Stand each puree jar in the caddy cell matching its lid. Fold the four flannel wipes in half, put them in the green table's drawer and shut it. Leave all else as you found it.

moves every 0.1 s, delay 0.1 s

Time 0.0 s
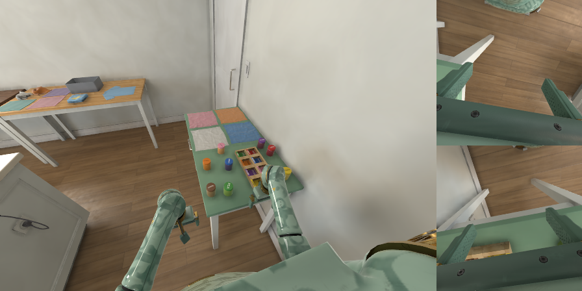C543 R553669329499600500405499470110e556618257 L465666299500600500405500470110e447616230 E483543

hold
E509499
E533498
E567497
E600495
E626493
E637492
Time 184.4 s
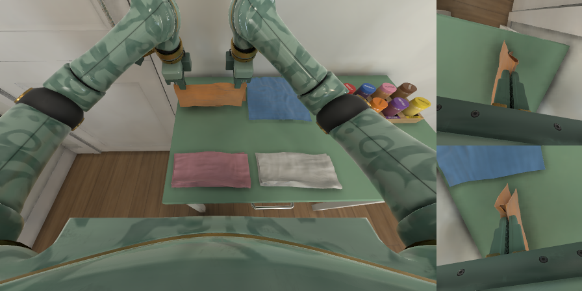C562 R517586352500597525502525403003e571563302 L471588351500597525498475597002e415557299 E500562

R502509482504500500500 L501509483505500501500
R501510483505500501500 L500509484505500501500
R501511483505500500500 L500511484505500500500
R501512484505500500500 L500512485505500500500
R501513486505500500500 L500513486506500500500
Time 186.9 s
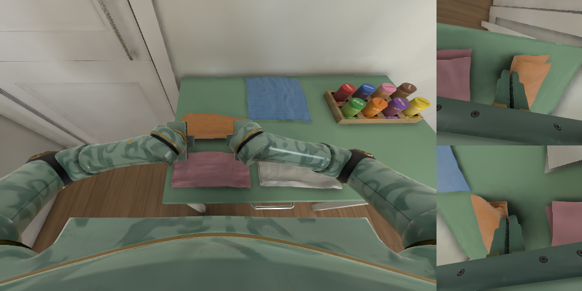C562 R518611316499582557501557418003e588588280 L473613315499582558499442582002e403583275 E500562

hold
R501498499500499500510 L500498500500500500510
R501497499500499500513 L500497499500499500514
R501496498 L501497498
R500496497500500500504 L501497497500500500503
R500496494 L501496494
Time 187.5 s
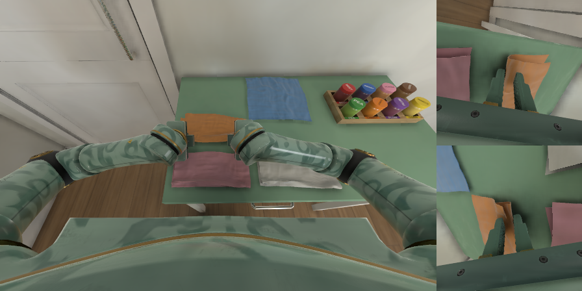C562 R519611316499582557502557418016e588587280 L473612315499582557498443582016e403583276 E500562

R500495491 L500494491
R500494487 L501494487
R500493486500500500507 L500493486500500500507
R500489487496500499500e494500503 L500490487496500500500
R500485490491500499506e495486518 L501485490491500500507e505489515
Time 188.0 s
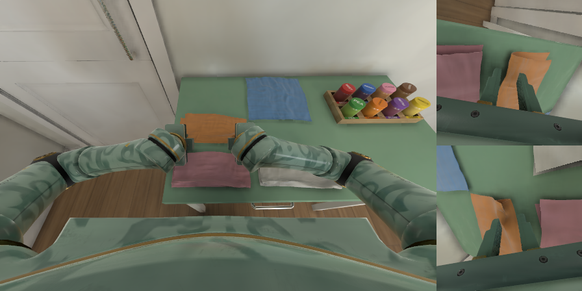C562 R519608311498582557502557418027e587589278 L473609310499582557498443582026e404584275 E500562

R499480494487500500500e500466534 L501480493486500500500e503472529
R500479496485500500500e504455538 L500479496485500500500e500461534
R501484498489500500500 L499485498489499500500e499470523
L499493498e500487509
hold
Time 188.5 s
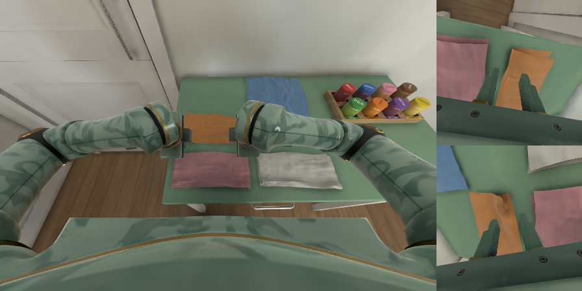C562 R519599308499591541503541409033e587575291 L473601307499591540498460591033e404572286 E500562

hold
hold
B500495500
B500485500
B500473500
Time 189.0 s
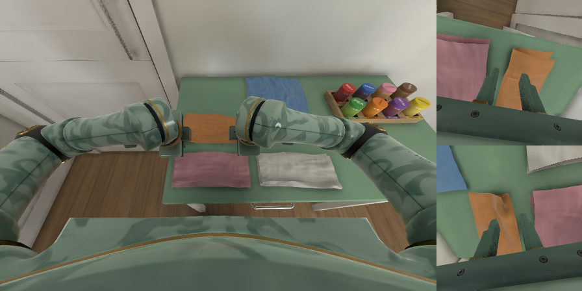C562 R519599308499592540502540408033e587575291 L473601307499592539497461592033e405572286 E500562

R503500499499500500500 B500463500
L502500500 B500454500
R501499499500500500500 B499448500
B499443500
B500440500
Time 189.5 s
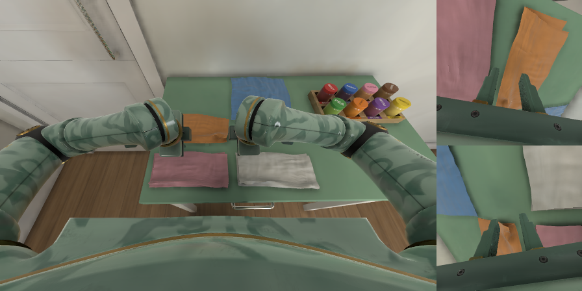C562 R519599307499592539503539408033e587574292 L473601307499592539497461592033e405572286 E500562

R500500500 B500438501
B500440500
B500444500
L499499499 B500450500
B499457500
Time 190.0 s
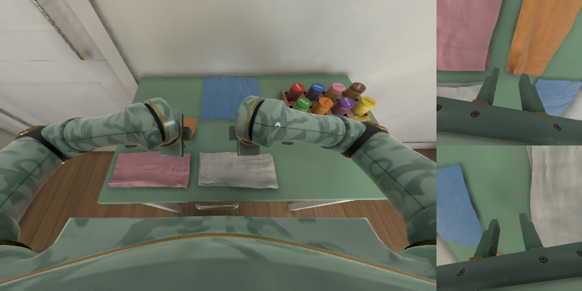C562 R519599308499592539502539408033e587574292 L473601307499592539498461592033e404572286 E500562

B499466500
B500476500
B500488500
hold
hold
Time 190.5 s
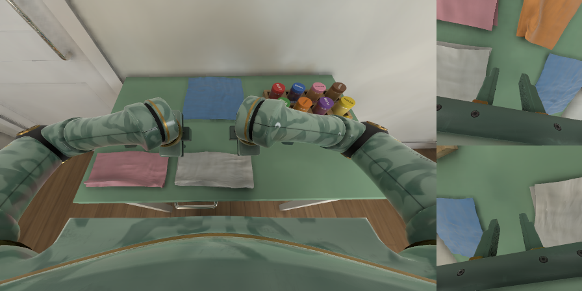C562 R519599308499592539502539408033e586574291 L473600307499592539498461592033e404572286 E500562

hold
hold
hold
hold
R500500501500500500503 L500500501
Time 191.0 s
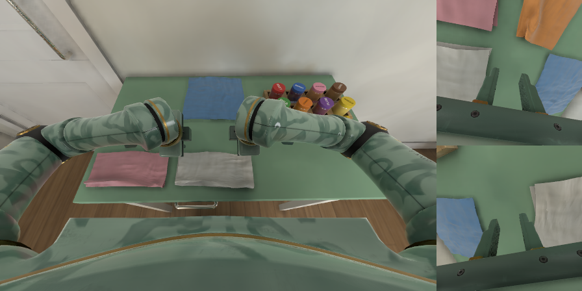C562 R519599308499592539503539408033e587574292 L473601307499592539497461592033e404572286 E500562

R501500509498500500500e501500500 L500500509498500500500e499497502
R501501519496500500505e502497501 L501501520496500500506e499494504
R501502532493501500500e502491505 L501501533494501500500
R501503541492501500504e501487508 L502502542492501500506
R502503545491501500500 L502502547491501500500
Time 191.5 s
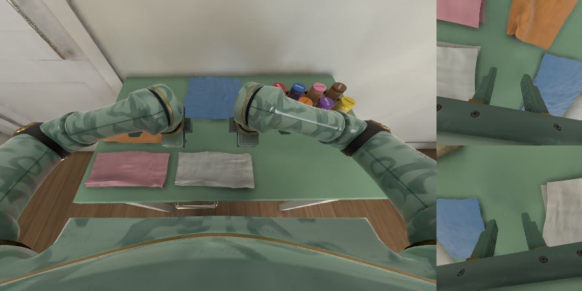C562 R519600315500594534502534406039e587573292 L473601315499594535498465594039e405571288 E500562

R502502546491501501504 L502502548491501500504
R501502546491501501500 L502502548491501499500
R501502546492501500504 L502501548491501499504
R501502546492501500500 L502502548491501500500e531495514
R502502546491501500504 L502501549492501500504e536492515
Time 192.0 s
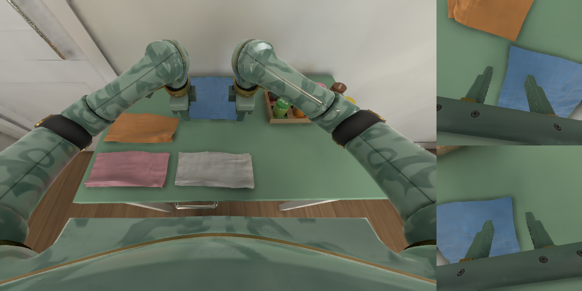C562 R520601339500598518500518402051e581569297 L474603339500598517500483598051e415569293 E500562

R502502547491501500500 L502502548492501500500e540487517
R501501545492501500500 L502501547492501500500e543480517
R500501536494501501500 L502501538494501500500e540477515
R501500526496501500500 L501500527496501500500e532478510
R501499513 L500499514
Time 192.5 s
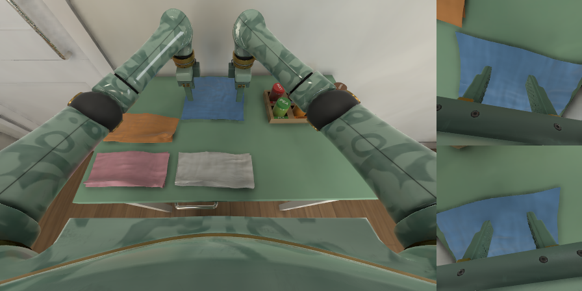C562 R520603362500600501498501400055e563560303 L475604362500600501502499600055e436561302 E500562

R499499504500500500503
L500499501
hold
hold
hold
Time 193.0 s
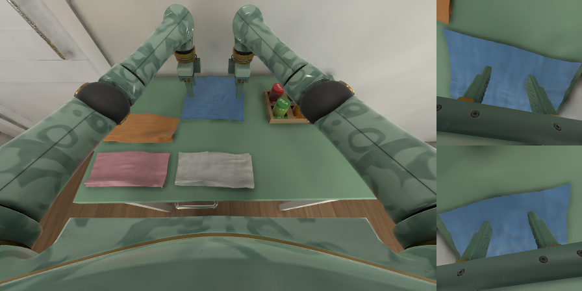C562 R520603365500600500498500400058e558557304 L475604367500600500502500600055e441558303 E500562

R500505501 L499505501
R499511503500499500500 L498511502500499500500
R499515505 L499514502
R499514505501499500500 L499514503500499500500
R499513505 L499513503500499500500
R500513504 L499513502500499500500
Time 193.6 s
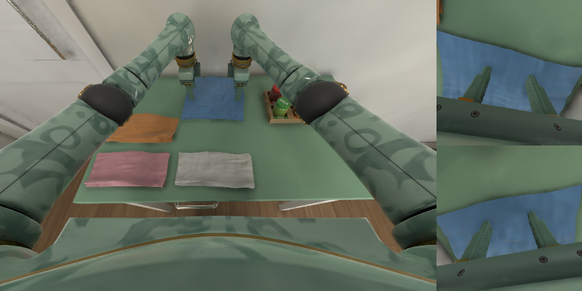C562 R520608367500600500499500400058e555557304 L475610368500600500501500600055e442558303 E500562

R500511503500499500500 L499511501
R499509501 L499509501
R499506501 L500506500
R500505500 L500505499
hold
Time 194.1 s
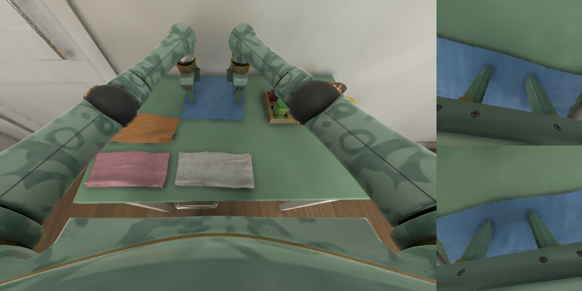C562 R519614369500600500500500400058e552557304 L474615369500600500500500600055e444559303 E500562

L500501500500499500500
R500502499500500500497
hold
hold
hold
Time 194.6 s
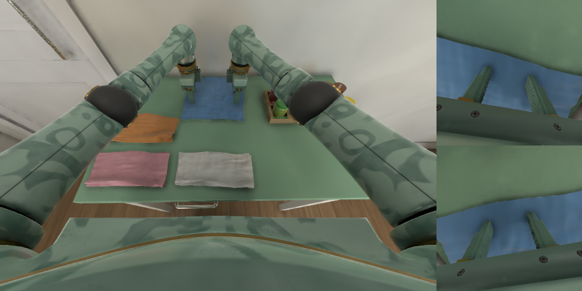C562 R519614369500600500500500400055e552557304 L474616369500600500499500600055e444559303 E500562

hold
L500502500
L500503500
R500502500500500499503
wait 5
R500502500500500500490 L500503500500500499492
